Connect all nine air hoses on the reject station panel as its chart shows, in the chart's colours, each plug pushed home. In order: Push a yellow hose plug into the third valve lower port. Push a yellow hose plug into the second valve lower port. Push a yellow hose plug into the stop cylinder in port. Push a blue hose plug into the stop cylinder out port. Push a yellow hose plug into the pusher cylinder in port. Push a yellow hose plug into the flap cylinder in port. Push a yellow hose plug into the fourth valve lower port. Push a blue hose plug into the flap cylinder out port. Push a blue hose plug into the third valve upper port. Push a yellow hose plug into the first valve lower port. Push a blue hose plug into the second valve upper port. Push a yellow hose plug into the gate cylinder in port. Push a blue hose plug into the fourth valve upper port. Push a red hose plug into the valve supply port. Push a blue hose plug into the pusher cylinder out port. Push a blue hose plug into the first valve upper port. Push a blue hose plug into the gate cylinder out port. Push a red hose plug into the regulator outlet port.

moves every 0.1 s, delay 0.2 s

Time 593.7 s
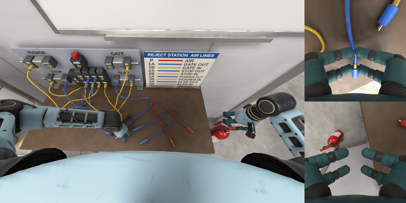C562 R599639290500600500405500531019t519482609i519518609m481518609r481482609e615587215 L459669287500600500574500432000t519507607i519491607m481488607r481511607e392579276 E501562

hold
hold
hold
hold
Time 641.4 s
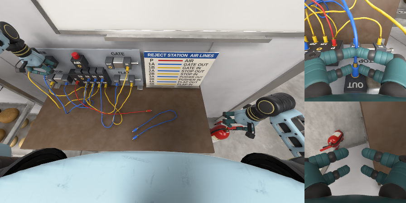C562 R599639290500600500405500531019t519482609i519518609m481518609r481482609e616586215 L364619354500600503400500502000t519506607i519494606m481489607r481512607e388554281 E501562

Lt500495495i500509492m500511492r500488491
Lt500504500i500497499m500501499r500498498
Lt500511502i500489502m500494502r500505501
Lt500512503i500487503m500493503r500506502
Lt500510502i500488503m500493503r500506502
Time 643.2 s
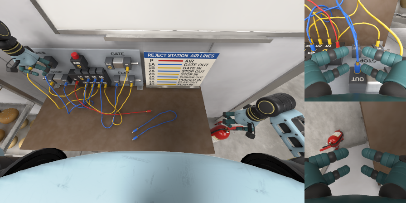C562 R599639289500600500405500531019t519482609i519518609m481518609r481482609e616586214 L367611345499600503400499502020t519518609i519482609m481482609r481518609e379551265 E501562

L548518437499471499500
L556522445499466498500
L562524453498462498500e499504470
L567526460498459498500e500505485
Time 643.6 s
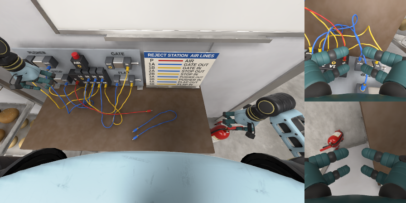C562 R600639290500600500405500531019t519482609i519518609m481518609r481482609e616586215 L381615324498600503403499474020t519518609i519482609m481482609r481518609e374551245 E501562

L570527466499457498500
L571527469499456498500
L572527470499454498500
L572527470499453498500
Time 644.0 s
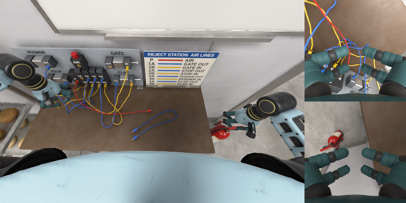C562 R599638290500600500405500531019t519482609i519518609m481518609r481482609e616586215 L406624309497600501431499427020t519518609i519482609m481482609r481518609e374552242 E501562

L572528470500453498500e504506537
L572528470500454498500e509508546
L572527470500455498500e515510555
L572527470500457498500e523518561
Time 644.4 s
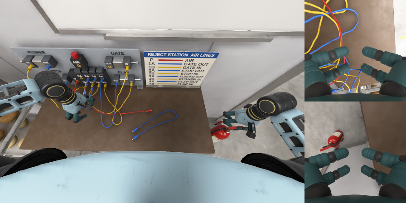C562 R599639290500600500405500531019t519482609i519518609m481518609r481482609e616586215 L431634299498600500480500402020t519518609i519482609m481482609r481518609e376555254 E501562

L571528470500459498500e533525564
L569532470500463498500
L566535469501466498500
L558539470501471498500
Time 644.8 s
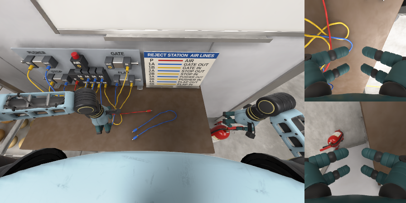C562 R599639290500600500405500531019t519482609i519518609m481518609r481482609e616586215 L455644290499600499529500404020t519518609i519482609m481482609r481518609e386562275 E501562

L549540473501477498500
L535535479500485499500
L523527484500492499500e525525508
L512516490e514513504
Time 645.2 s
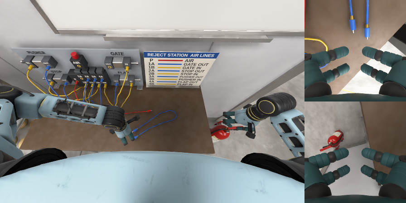C562 R599639290500600500405500531019t519482609i519518609m481518609r481482609e615586215 L472657281499600500556500417020t519518609i519482609m481482609r481518609e400577286 E501562

L505508495e506505502
hold
hold
hold
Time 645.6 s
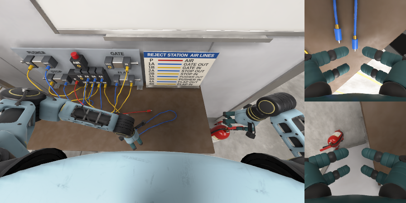C562 R599639290500600500405500531019t519482609i519518609m481518609r481482609e615586215 L476661279500600500558500419020t519518609i519482609m481482609r481518609e404581288 E501562

hold
hold
L499500499
L498500499
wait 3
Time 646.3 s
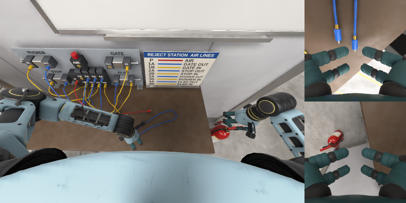C562 R599638290500600500405500531019t519482609i519518609m481518609r481482609e615586215 L475661279500600500558500419020t519518609i519482609m481482609r481518609e404581287 E501562

L507505505500499500500
L514511511
L519520514501498500500
L518527513
L512529508
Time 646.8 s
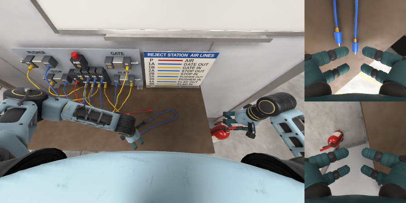C562 R599638290500600500405500531019t519482609i519518609m481518609r481482609e615586215 L478664281500600499559500419020t519518609i519482609m481482609r481518609e408583289 E501562

L505526504
L501517500
L499508499e502501500
Lt500496501i500504501m500505501r500496501
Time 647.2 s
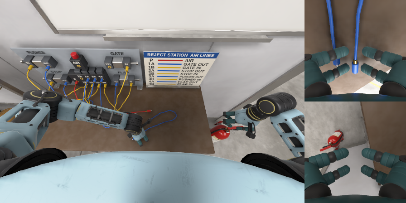C562 R599639290500600500405500531019t519482609i519518609m481518609r481482609e615586215 L482673284499600500560500420020t519518609i519482609m481482609r481518609e413587289 E501562

Lt500496501i500504501m500504501r500496501
Lt500496501i500504501m500504501r500496501
Lt500496501i500504501m500504501r500496501
Lt500496501i500504501m500499501r500501501
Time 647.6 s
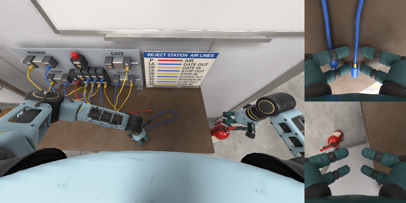C562 R599639290500600500405500531019t519482609i519518609m481518609r481482609e615586215 L482674284500600500560500420012t519514608i519486608m481486608r481514608e413587290 E501562

Lt500496501i500504501
Lt500496501i500504501
Lt500496501i500504501
Lt500496501i500504501
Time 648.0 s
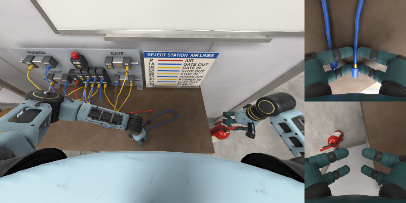C562 R599639290500600500405500531019t519482609i519518609m481518609r481482609e615586215 L482674284500600501560500420002t519509608i519490608m481486608r481513608e413587290 E501562

Lt500499499i500503498m500503499r500497499
Lt500494495i500510492m500511493r500489493
Lt500490491i500516486m500517487r500483487
Lt500488491i500517485m500518486r500483486
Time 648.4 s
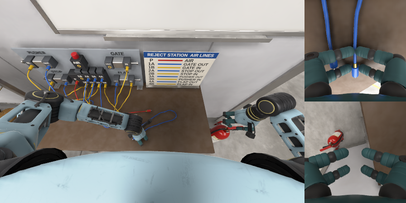C562 R599639290500600500405500531019t519482609i519518609m481518609r481482609e615586215 L482674284500600501560500420000t519507608i519492608m481487607r481512607e413587290 E501562

Lt500489491m500517487
hold
hold
L498493499
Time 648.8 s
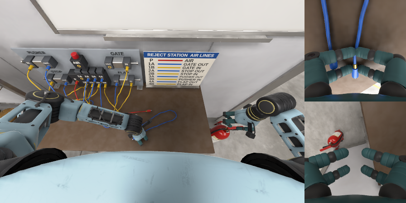C562 R599639290500600500405500531019t519482609i519518609m481518609r481482609e615586215 L482674284500600501560500420000t519506607i519493607m481488607r481511607e413587290 E501562

L497482499
L493465501500503500500
L487452503500507500500e480472505
L474446508500516500500e469461501
L460445512500525501500e459452493
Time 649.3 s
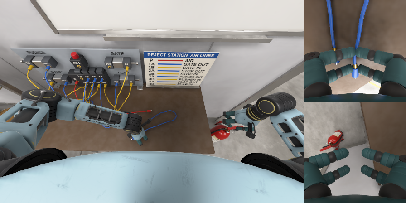C562 R599639290500600500405500531019t519482609i519518609m481518609r481482609e615586215 L481664285500600501557500418000t519506607i519493607m481489607r481511607e409582290 E501562

L449448517501533501500
L442452519501539501500
L439456520501543501500
L438460522501546501500
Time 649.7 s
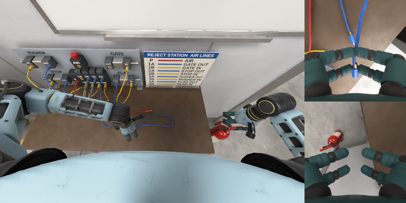C562 R599639290500600500405500531019t519482609i519518609m481518609r481482609e615586215 L468648289500600502532502405000t519506607i519493607m481489607r481511607e393566284 E501562

L438466523501547501500
L438471525501548501500
L437476526501548501500
L436479527501548500500
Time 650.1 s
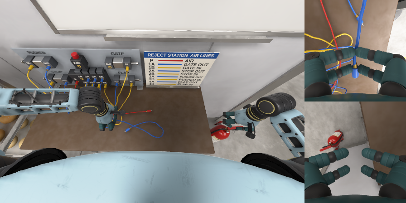C562 R599639290500600500405500531019t519482609i519518609m481518609r481482609e616586215 L445634299502600503471503404000t519506607i519493607m481489607r481511607e379555264 E501562

L435482529502548500500t500490492
L435484531502548500500
L436486536501548500500
L439489543501546500500
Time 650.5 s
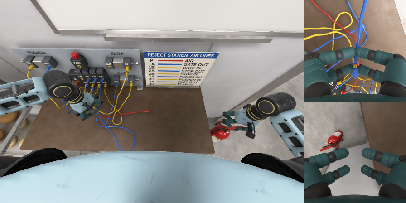C562 R599639290500600500405500531019t519482609i519518609m481518609r481482609e616586215 L426628307504600503429505430000t519506607i519493607m481489607r481511607e375553249 E501562

L445494551501543499500
L451501558501538500500
L459512561501532500500e513498551
Re499503500 L466523560501525500500e519501556
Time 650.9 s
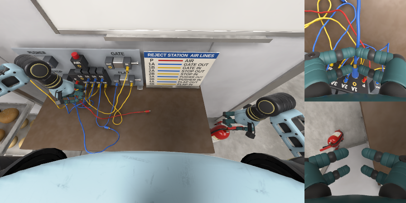C562 R599639290500600500405500531019t519482609i519518609m481518609r481482609e616586215 L403625325508600501402508482000t519506607i519493607m481488607r481511607e376552254 E501562

L476534549501516501500e522505552
L485541537
L493538522
L498531512
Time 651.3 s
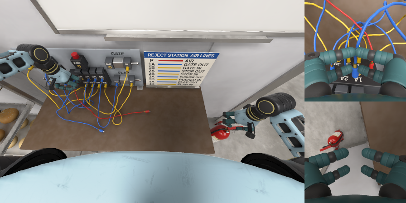C562 R599639289500600500405500531019t519482609i519518609m481518609r481482609e615587214 L394635343508600498400508505000t519506607i519494607m481488607r481511607e383554272 E501562

L499519505
hold
hold
hold
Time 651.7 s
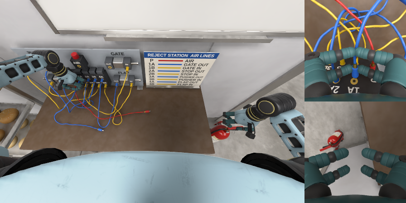C562 R599639289500600500405500531019t519482609i519518609m481518609r481482609e615587214 L393644347507600499400507505000t519506607i519494607m481488607r481511607e386557277 E501562

hold
L501499499501500500500
hold
L502499503
L504498507
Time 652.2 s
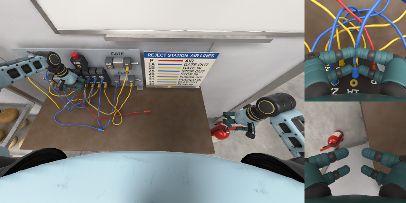C562 R599639290500600500405500531019t519482609i519518609m481518609r481482609e615587214 L393644347507600500400507505000t519506607i519494607m481488607r481511607e386557277 E501562

L504498509
L503498509
L501499507
L500500506
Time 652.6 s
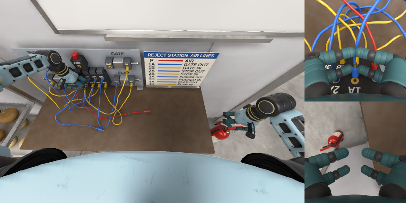C562 R599639290500600500405500531019t519482609i519518609m481518609r481482609e615587214 L394644349507600500400507505000t519506607i519494607m481488607r481511607e388558279 E501562

L500500506
L501500507
L501500509
L501501510
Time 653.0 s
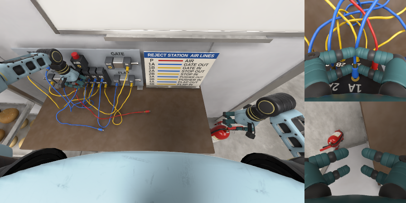C562 R599639290500600500405500531019t519482609i519518609m481518609r481482609e615587215 L394644352507600500400507505000t519506607i519494607m481488607r481511607e389559282 E501562

L501501511
L501501512
hold
L501501508
